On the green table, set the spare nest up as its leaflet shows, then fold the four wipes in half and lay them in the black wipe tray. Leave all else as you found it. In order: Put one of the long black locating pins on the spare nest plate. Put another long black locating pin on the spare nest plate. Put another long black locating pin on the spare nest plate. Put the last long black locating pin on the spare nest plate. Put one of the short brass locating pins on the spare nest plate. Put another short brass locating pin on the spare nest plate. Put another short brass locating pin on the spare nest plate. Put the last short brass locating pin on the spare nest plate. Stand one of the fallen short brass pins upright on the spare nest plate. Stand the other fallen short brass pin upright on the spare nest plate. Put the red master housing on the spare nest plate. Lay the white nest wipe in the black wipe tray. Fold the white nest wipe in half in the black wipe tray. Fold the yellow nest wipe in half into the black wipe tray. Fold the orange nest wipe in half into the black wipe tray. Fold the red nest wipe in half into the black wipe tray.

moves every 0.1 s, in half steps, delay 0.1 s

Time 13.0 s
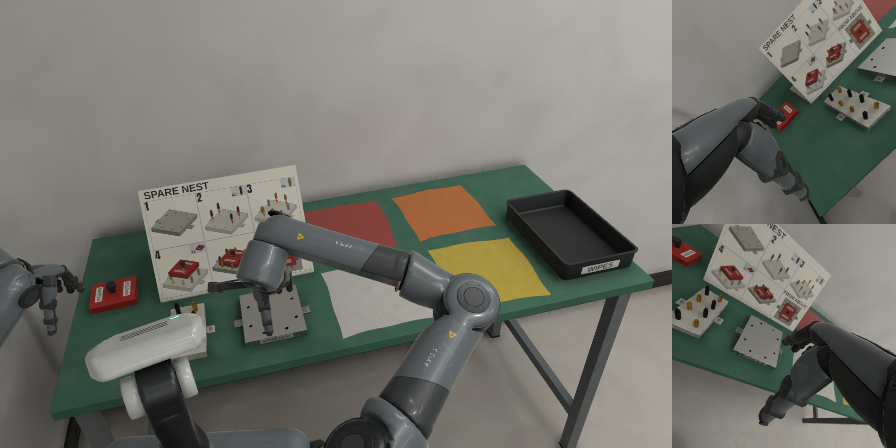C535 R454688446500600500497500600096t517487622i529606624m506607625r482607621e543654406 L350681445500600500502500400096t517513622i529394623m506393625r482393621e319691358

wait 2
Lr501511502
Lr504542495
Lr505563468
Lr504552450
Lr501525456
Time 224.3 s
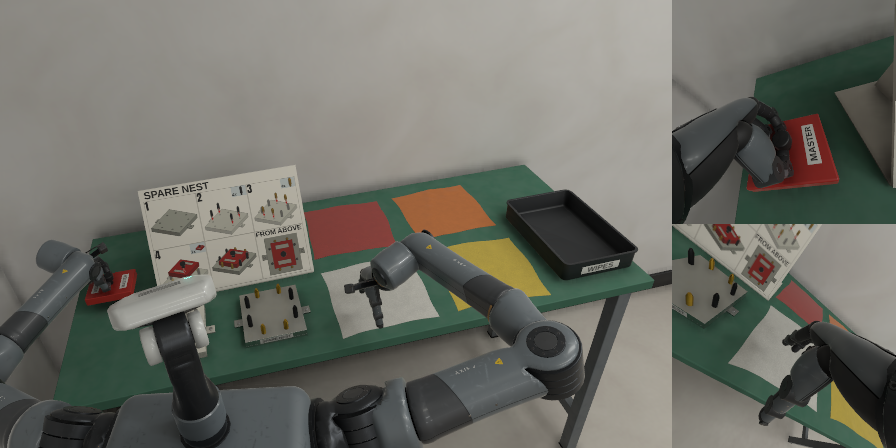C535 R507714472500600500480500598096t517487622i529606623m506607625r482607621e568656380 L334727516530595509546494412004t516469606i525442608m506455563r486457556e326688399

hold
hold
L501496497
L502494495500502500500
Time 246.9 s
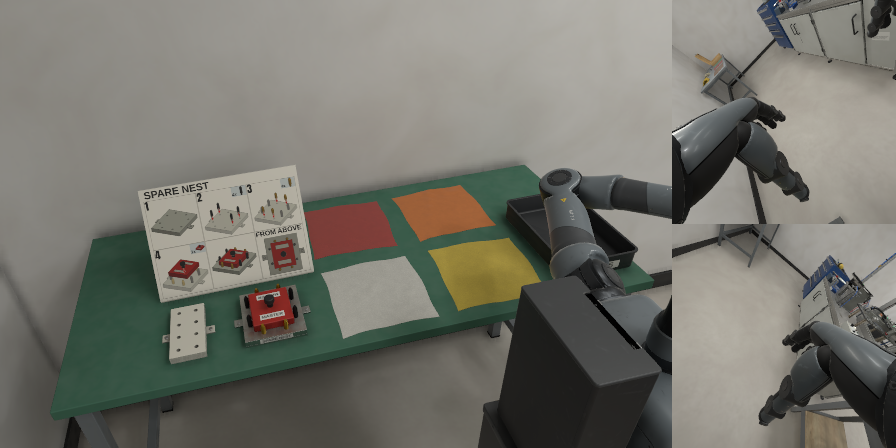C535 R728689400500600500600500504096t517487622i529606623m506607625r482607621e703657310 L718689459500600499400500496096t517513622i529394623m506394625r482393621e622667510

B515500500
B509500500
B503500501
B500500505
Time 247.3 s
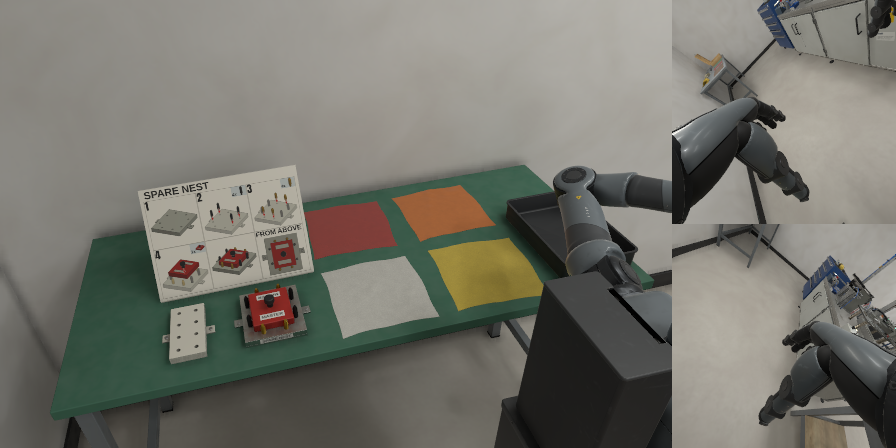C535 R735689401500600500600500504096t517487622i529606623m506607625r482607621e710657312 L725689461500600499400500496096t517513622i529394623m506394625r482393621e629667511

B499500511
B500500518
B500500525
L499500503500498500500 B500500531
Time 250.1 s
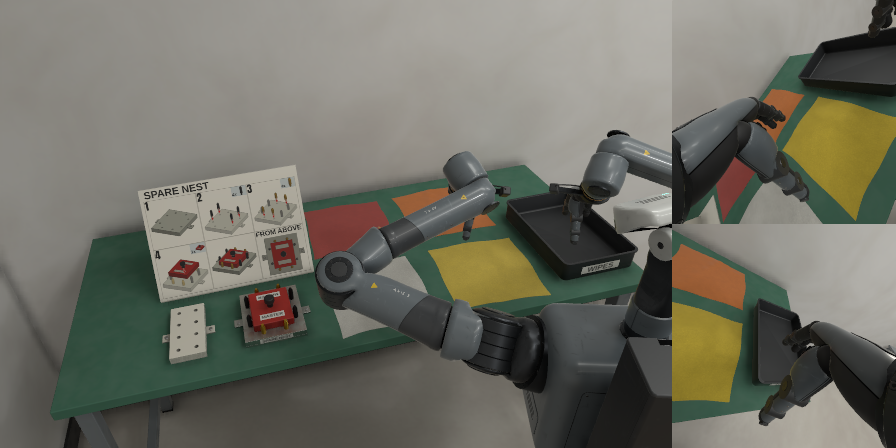C535 R625689508500600500524500597096t517487622i529606623m506607625r482607621e704657458 L566689515500600500476500403096t517513622i529394623m506394625r482393621e490667437

B500500564
B500500560
B500500555
B500500550
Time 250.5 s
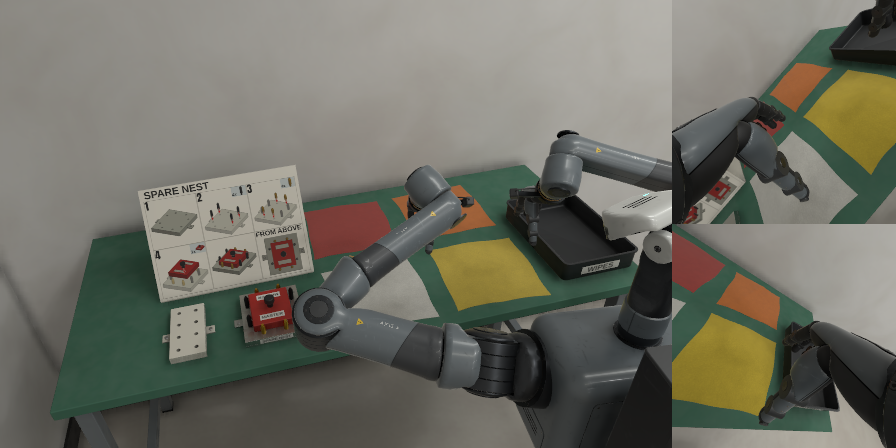C535 R597689508500600500503500600096t517487622i529606623m506607625r482607621e683657479 L538689502501600500498500400096t517513622i529394623m506394625r482393621e480667407

B500500545
R503500501 L503500501 B500500539
B500500533
B500500526
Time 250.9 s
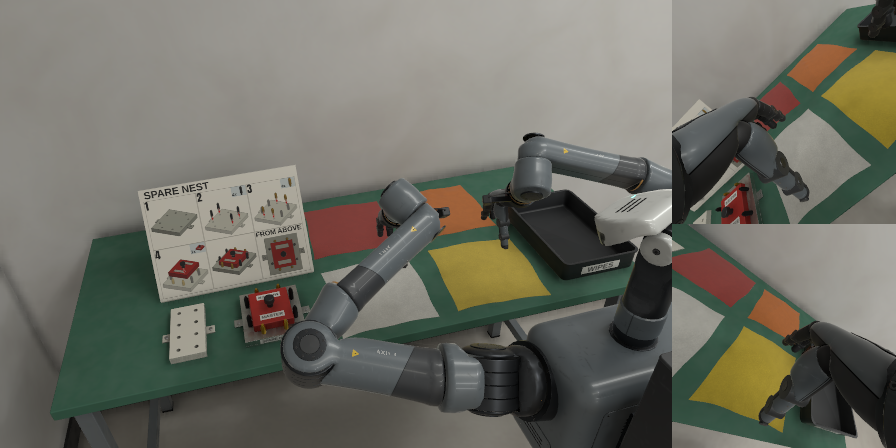C535 R582689506500600500491500600096t517487622i529606623m506607625r482607621e673657486 L524689492501600500510500400096t517513622i529394623m506394625r482393621e479667394

B500500521
R502498499 B500500514
R503498501 L503498501 B500500508
R503500501
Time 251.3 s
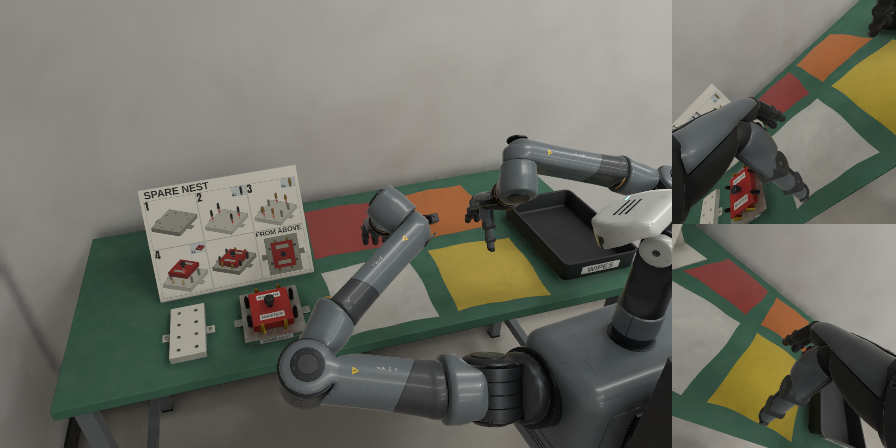C535 R574689504500600500484500599096t517487622i529606623m506607625r482607621e666657490 L517689487501600500516500401096t517513622i529394623m506394625r482393621e478667385

hold
hold
hold
R496502500t500501501i500499501m500498500r500498500 L498502501t500499500i500505501m500501499r500501500
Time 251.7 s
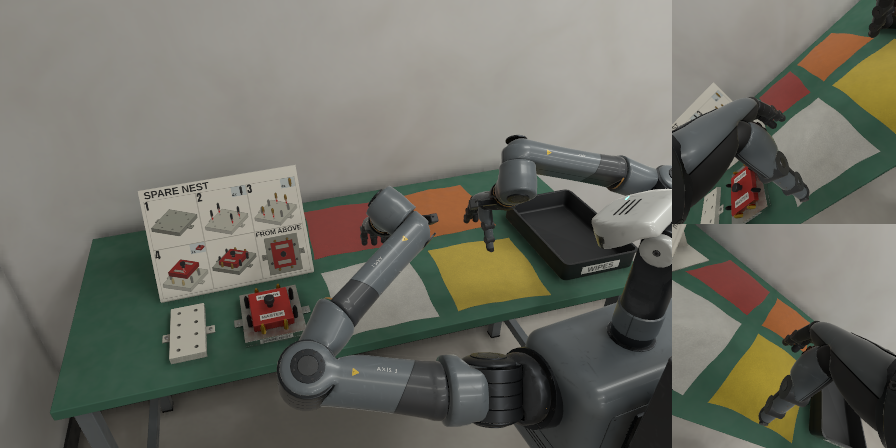C535 R574689504500600500483500599096t517487622i529606623m506607625r482607621e666657490 L517689486500600500517500401096t517513622i529394623m506394625r482393621e478667385

R492506501t500507502i499493501m500493500r501493500 L494506502t500493502i499511502m500507500r501507500
R486510504t500511502i499489501m500488500r501488500 L489510505t500489502i499515501m500511500r501511500
R480514504500498500500t500514501i499486501m500488500r501488500 L484514509500498500500t500485501i499512500m500512500r501511499
R474520505t500513500i499488500m500488500r501488500 L479520511t500487500i499510499m500512500r501511500
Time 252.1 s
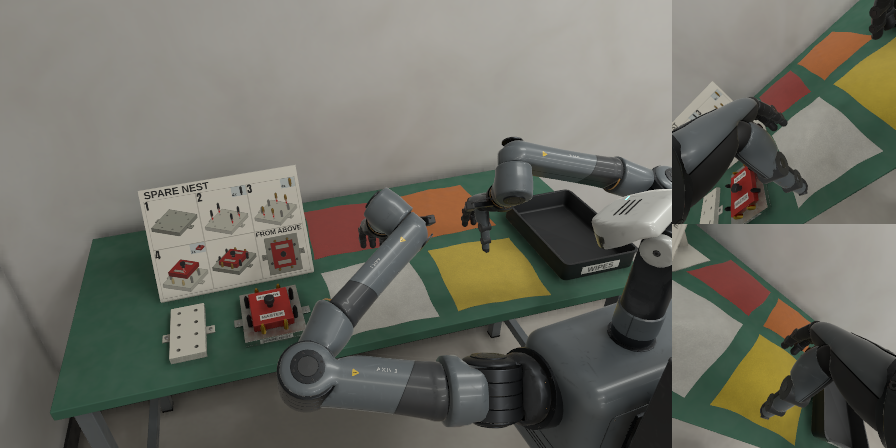C535 R571691505500600500483500599081t517498624i528594625m506596625r483595621e664658491 L514691488501600500517500402079t517502624i528410625m506404625r483404621e478668385

R468526507500498500500t500510500i500496500m500489500r501490500 L475526513500498500500t500490500i500503500m500511500r501511500
R461530510t500504500i500496500m500495500r500495500 L468532516t500496500i500503500m500505500r500505500
R456534510500498500500t500502500i500499500m500501500r500497500 L465534519500498500500t500498500m500499500r500504500
R452536509500496500500t500506500i500496500m500501500 L462536518500496500500t500494500i500505500m500499500
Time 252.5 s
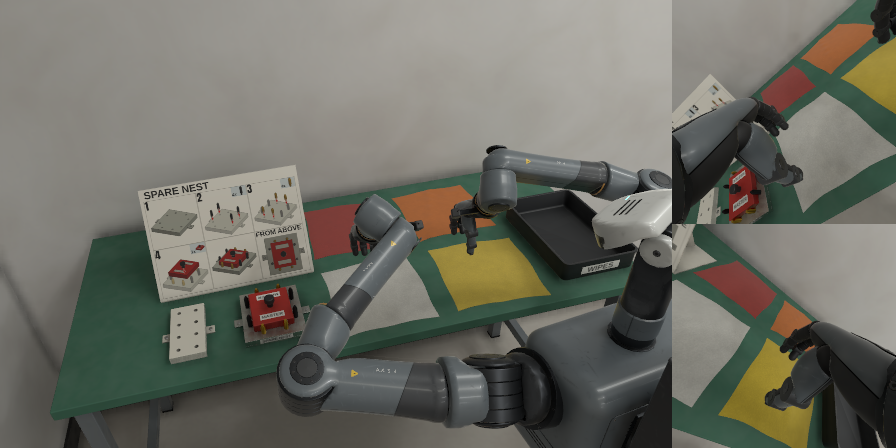C535 R563697507501600500482500598065t517507624i527587625m506588625r484587621e656660492 L508697491501600500519499402063t517493624i527414625m506412625r484413621e478670385

R450536510501496502500t500501500i500499500m500498500 L462538518t500499500i500501500m500502500
R453536511t500504500i500498500 L462538518501498502500t500496500i500503500
R452534509501496502500t500510500i500493500m500495500 L462538518501496502500t500502500i500498500
R454536509t500499500i500499500m500499500 L463536520
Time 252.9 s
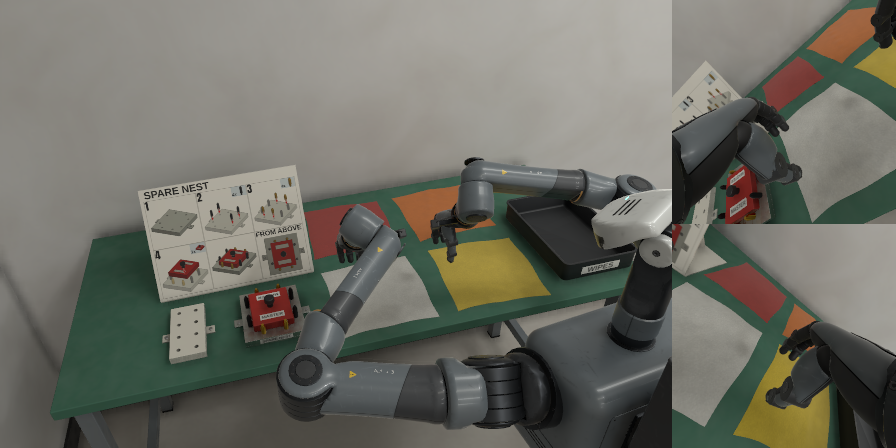C535 R552705509500600500479500598056t517512624i527584625m506585625r484586621e647664492 L499706495500600500521500402058t517490624i527417625m506414625r484414621e477674386

R455536511500498500500 L463536520500498500500t500502500i500498500
R453536511500498500500 L465536519500498500500
R455536511503496501500 L467538518501498502500
R463538509 L472540516
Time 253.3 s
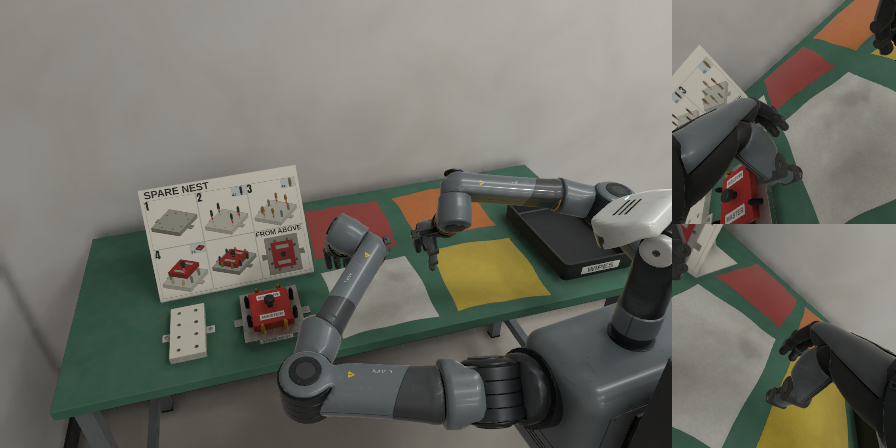C535 R542713511500600500477500597060t517509624i527585625m506585625r484586621e638667491 L492714500500600500523500403061t517492624i527415625m506414625r484414621e477678388

R473542509 L481542512500498500500
R485544506 L491542510
R495542504 L496540506
R500536504 L499532503
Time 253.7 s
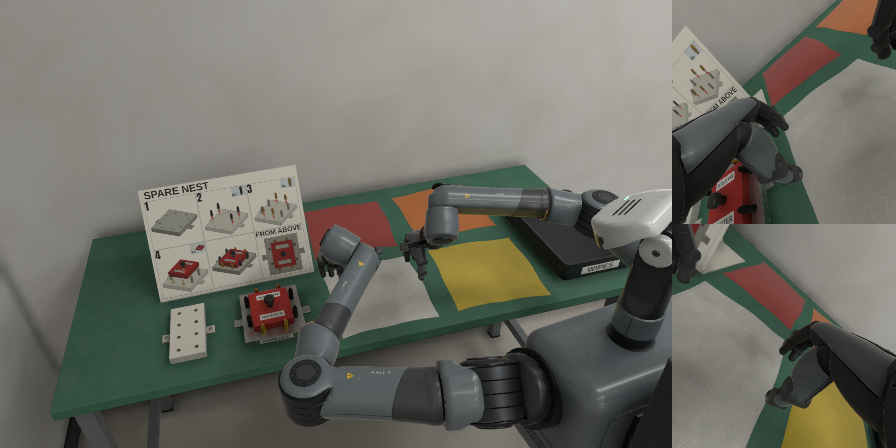C535 R538723513500600500477500597060t517509624i527585625m506585625r484586621e634671491 L489723502500600499523499403061t517492624i527415625m506414625r484414621e478682389

R499526503 L501524502
R501518502500498500500 L501518502
R501512502 L501512502
R500506500
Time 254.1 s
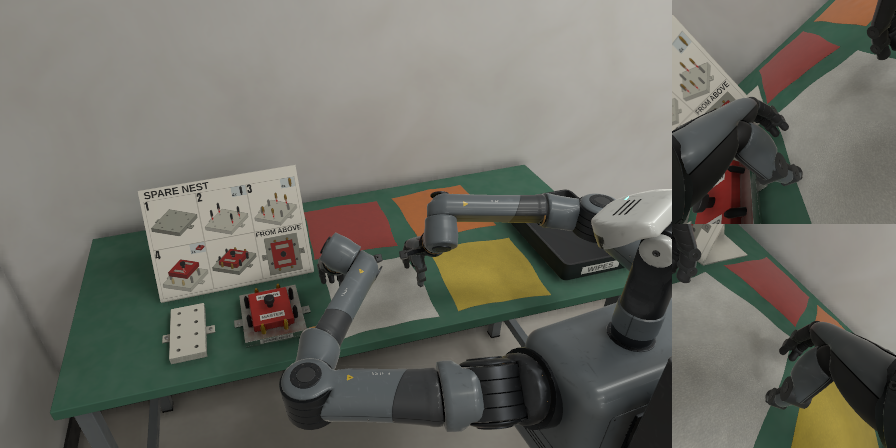C535 R538727514500600500476500597060t517509624i527585625m506585625r484586621e634673491 L489727503500600500523499403061t517492624i527415625m506414625r484414621e478684390

hold
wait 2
L499500498
Rt500502500i500498500m500497500r500497500 Lt500498500i500503500m500503500r500503500
R500502500t500501500i500499500m500499500r500495500 L500502500i500501500m500501500r500505500
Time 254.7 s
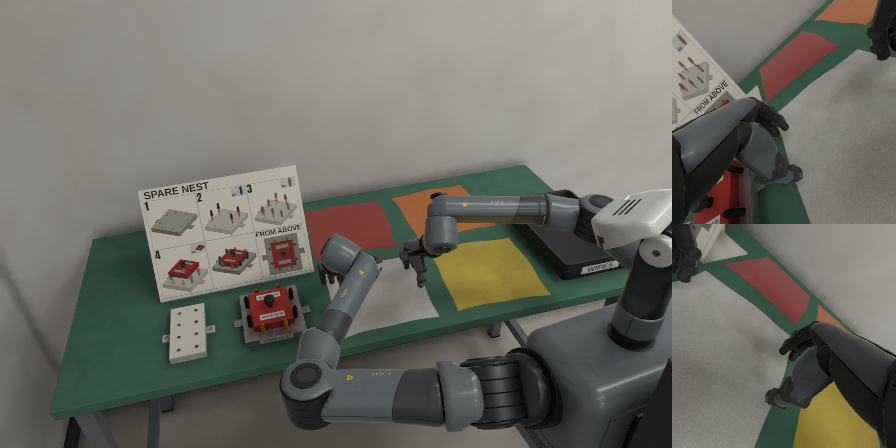C535 R537727514500600500476500597059t517509624i527585625m506585625r484585621e634673491 L489727503500600500523500403060t517491624i527416625m506415625r484415621e478684390

R500506500t500508500i500496500m500498500 L500506500t500492500i500504500m500502500
R500512500t500503500m500497500r500498500 L500512500t500497500m500503500
R501516502t500506500i500496500 L500516500t500494500i500504500
R501518502t500499500i500499500m500498500 L501518502t500501500i500501500
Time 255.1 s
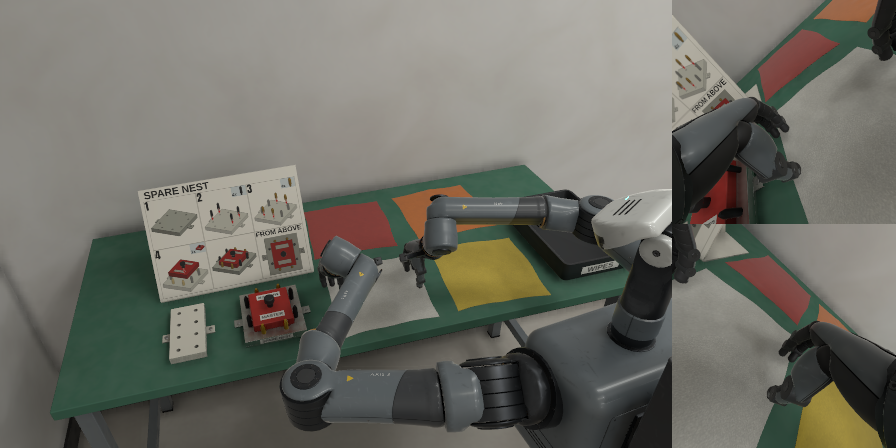C535 R537729514500600500476500597052t517514624i527581625m506582625r484581621e634674491 L489729503500600500523500403052t517486624i527419625m506417625r484419621e478685390

R501516502 L502516504
R501514502i500501500 L501512502i500499500
R501510502 L500508500
hold
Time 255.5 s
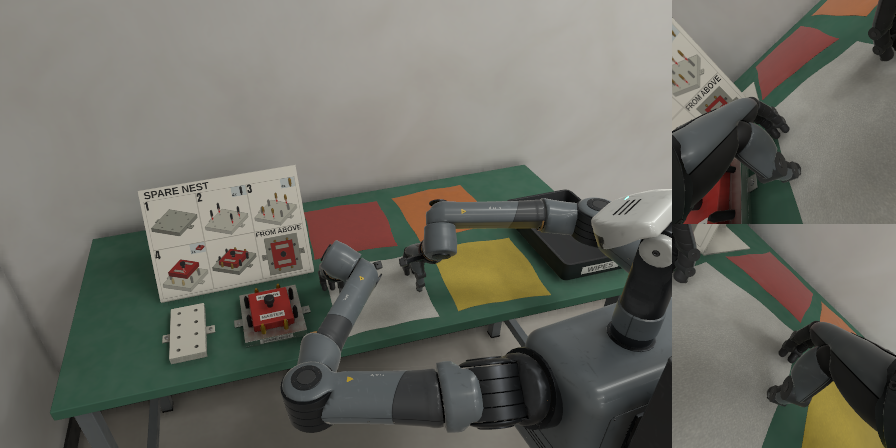C535 R537733514500600500476500597052t517513624i527581625m506581625r484581621e634676491 L489733503500600500523500403052t517487624i527419625m506419625r484419621e478687390

L502502499
hold
hold
R500504500 L500504500
R500508500e500510500 L500508500
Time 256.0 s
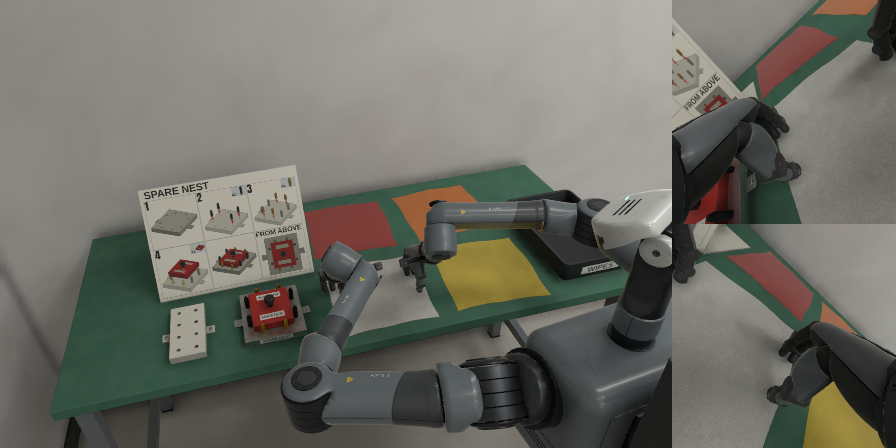C535 R537733514500600500476500597052t517513624i527581625m506581625r484581621e634676491 L489733503500600500523500403052t517487624i527419625m506419625r484419621e478687390

R500512500e500514500 L500512500e500498500
R500510500 L500510500
hold
hold
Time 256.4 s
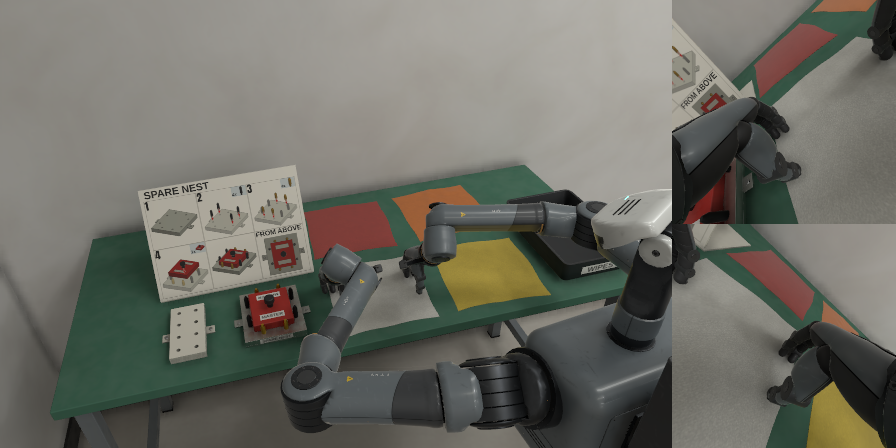C535 R537735514500600500476500597052t517513624i527581625m506581625r484581621e634678491 L489735503500600500523500403052t517487624i527419625m506419625r484419621e478687390

R500506500
L500502500500500500500
Rt500503500i500497500m500497500r500497500 Lt500497500i500503500m500503500r500503500
Rt500505500i500495500m500495500r500495500 L500504500t500495500i500505500m500505500r500505500
L500506500r500505500
Ri500495500m500495500r500495500 Lt500496500i500505500m500505500r500505500
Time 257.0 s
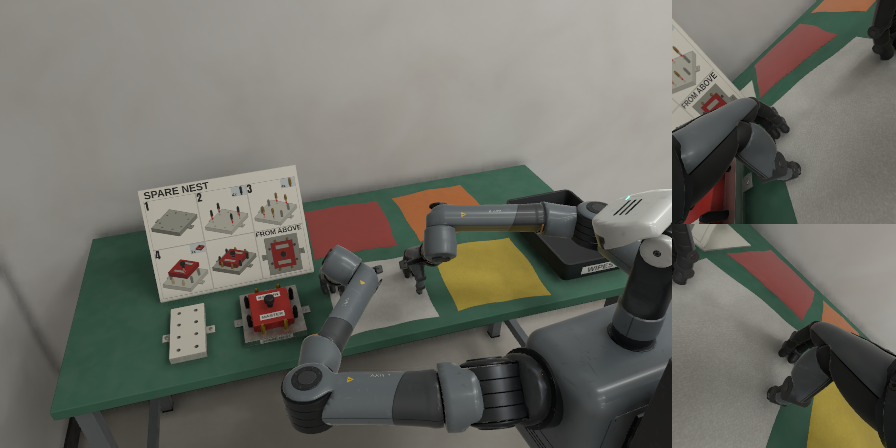C535 R537735514500600500476500597049t517513624i526578625m506579625r485579621e633678491 L489735503500600500523500403049t517486624i526421625m506420625r485421621e478687390

Rt500505500i499495500m500495500r500495500 Lt500496500i500505500m500505500r500505500
Ri499495500m500495500r500495500 Lt500495500i499505500m500505500r500506500
Rt500500499i499494500m500495500r500495500 Li499506500m500505500r500506500
Ri499494500m500495500r500495500 Lt500494500i499506500m500505500r501506500
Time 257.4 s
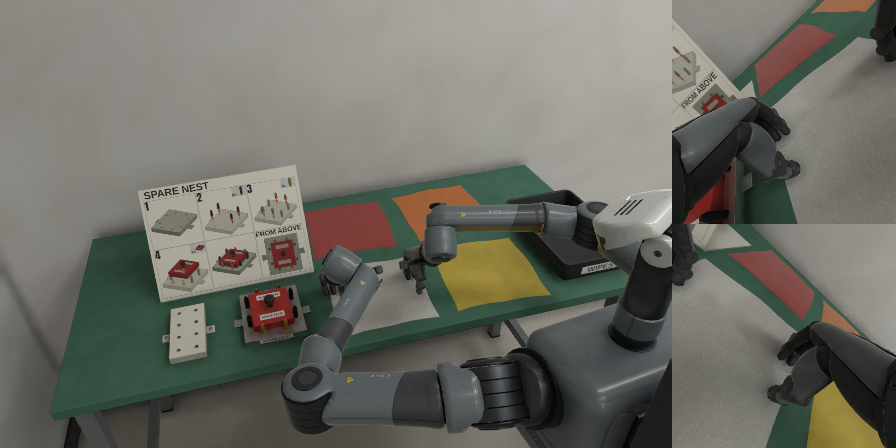C535 R537735514500600500476500597043t517514624i526572625m506574625r485573621e633678491 L489735503500600500523500403043t517484624i526425625m506425625r485428621e478687390

Ri499494500m500495500r500495500 Lt500494500i499507500m500505500r501506500
Ri499493500m500494500r500495500 Lt500494500i500502500m500505500r501506500
Ri499493500m500494500r500495500 Lt500493499i500502499m500505500r501506500
Ri500497499m500494499r500495500 Lt500493499m500505500r501506500
